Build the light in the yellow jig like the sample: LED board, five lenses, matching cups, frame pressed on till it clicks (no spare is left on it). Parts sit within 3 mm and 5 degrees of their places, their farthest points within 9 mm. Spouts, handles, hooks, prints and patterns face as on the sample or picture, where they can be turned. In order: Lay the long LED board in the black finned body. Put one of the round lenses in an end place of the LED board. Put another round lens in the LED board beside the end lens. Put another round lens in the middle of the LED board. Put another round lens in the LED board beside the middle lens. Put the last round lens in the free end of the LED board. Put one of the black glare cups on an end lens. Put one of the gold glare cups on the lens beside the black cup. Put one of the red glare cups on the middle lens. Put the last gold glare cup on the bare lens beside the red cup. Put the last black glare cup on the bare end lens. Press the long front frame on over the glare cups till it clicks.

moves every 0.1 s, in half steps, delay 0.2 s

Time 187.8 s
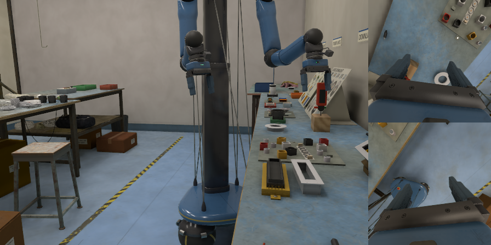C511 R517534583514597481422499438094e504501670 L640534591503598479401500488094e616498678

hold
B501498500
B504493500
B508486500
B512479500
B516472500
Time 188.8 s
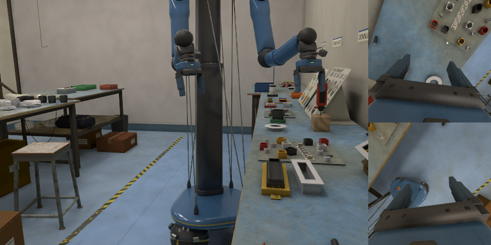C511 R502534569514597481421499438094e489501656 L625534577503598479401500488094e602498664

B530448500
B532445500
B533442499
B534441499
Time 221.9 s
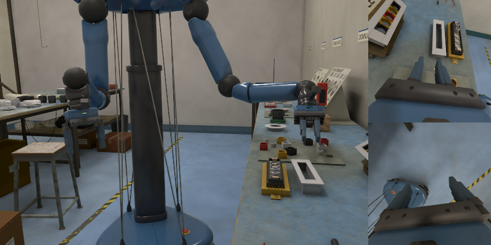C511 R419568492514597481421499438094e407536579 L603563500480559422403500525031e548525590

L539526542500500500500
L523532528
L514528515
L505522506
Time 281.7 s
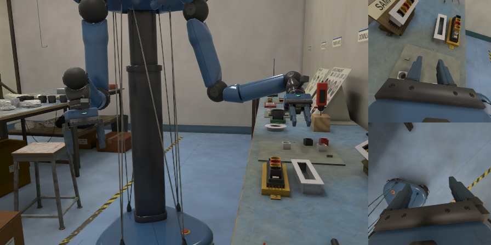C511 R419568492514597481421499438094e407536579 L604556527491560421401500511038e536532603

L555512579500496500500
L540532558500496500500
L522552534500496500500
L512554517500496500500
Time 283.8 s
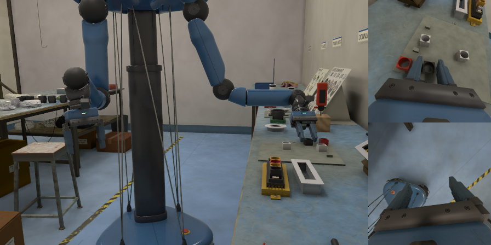C511 R419568492514597481421499438094e407536579 L617577546496560420400500505038e541531607

hold
L500500500500500500486
hold
hold
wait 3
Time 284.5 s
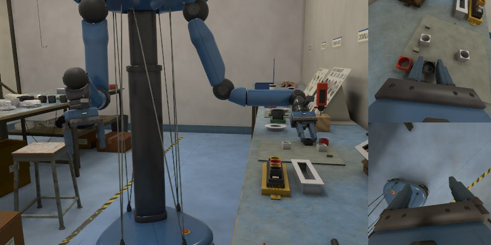C511 R419568492514597481421499438094e407536579 L617577546496560420400500505027e542531607

L500496500
L500482500500500500496
L498466496
L488448485500502500500
L477436470500504500500
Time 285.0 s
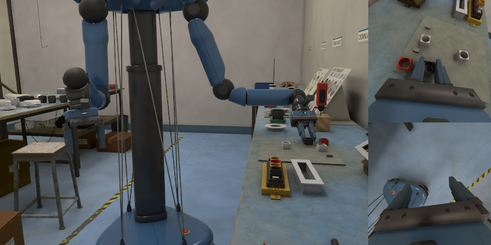C511 R420568492514597481421499438094e407536579 L617573546496561421400500505027e541531607

L462442448500504500500
L448460427500506500500
L441480418498508500500
L437494414498508502500
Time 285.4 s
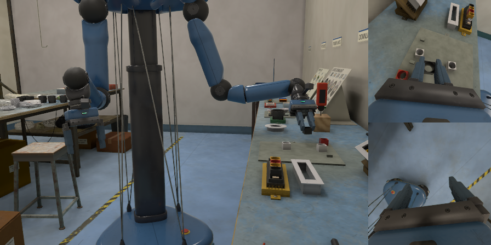C511 R419568492514597481421499438094e407536579 L611562537494561421400500508027e537532605

L437500414498506502500
L439498414500506500500
L439500414500506500500
L439500414498506500500
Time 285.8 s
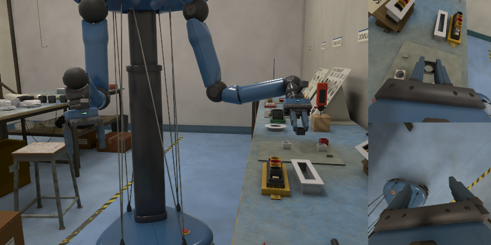C511 R419568492514597481421499438094e407536579 L597561518489561421401500513027e532533601

L437500414498506500500
L439498416500506500500
L441498418500506500500
L441500420500506500500
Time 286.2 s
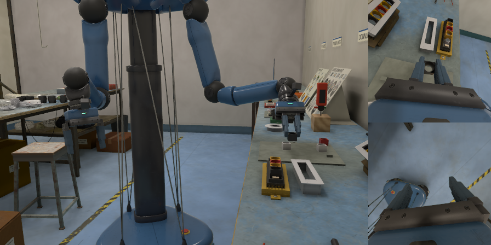C511 R419568492514597481421499438094e407536579 L583561498485560422402500518027e531532595

L448502429500506500500
L455502438
L465504451500504500500
L472506461
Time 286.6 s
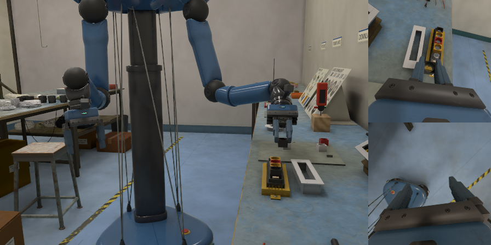C511 R419568492514597481421499438094e407536579 L570561481482561423403500522027e531531588

L479508470498502500500
L484510478
L489512487
L493512493
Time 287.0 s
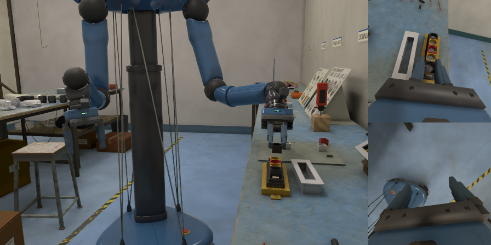C511 R419568492514597481421499438094e407536579 L565563473481560423403500524027e531529584

L498508496
L500504500
hold
hold
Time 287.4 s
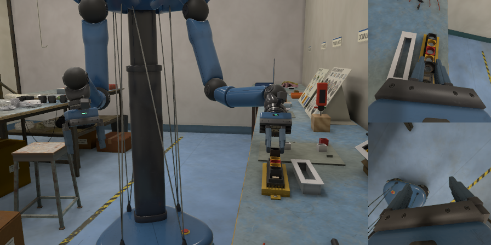C511 R419568492514597481421499438094e407536579 L563565471481560423403500524027e531529584

L500502500500502500500
L498504500
L500506500
L500508502502500498500
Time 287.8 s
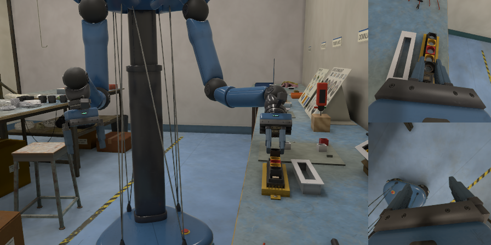C511 R419568492514597481421499438094e407536579 L563565471480560423403500525027e531529583

L500510502
L498512500500500500500
L500512500
L500510500
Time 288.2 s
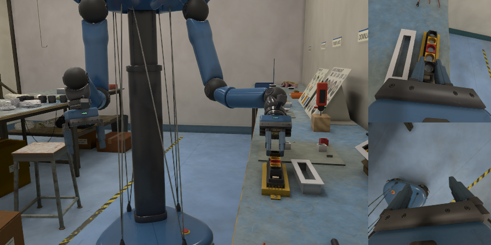C511 R419568492514597481421499438094e407536579 L563568471480561423403500525027e531529583

L500506500
L500504500
hold
hold
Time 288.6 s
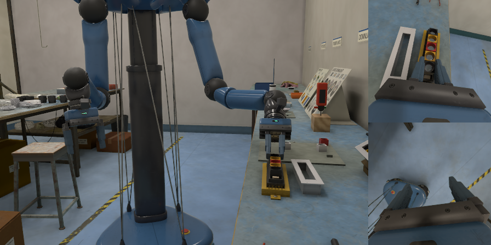C511 R419568492514597481421499438094e407536579 L563570471480561423403500525027e531529583

L500500500500500500538
hold
hold
hold
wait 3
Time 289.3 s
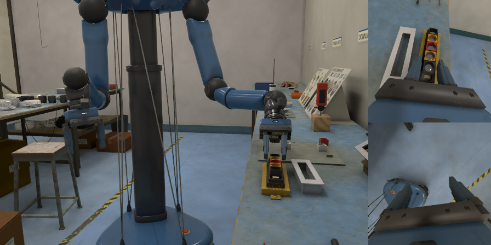C511 R419568492514597481421499438094e407536579 L563570471480561423403500525054e531529583

hold
L502490500
L506476495
L520466484
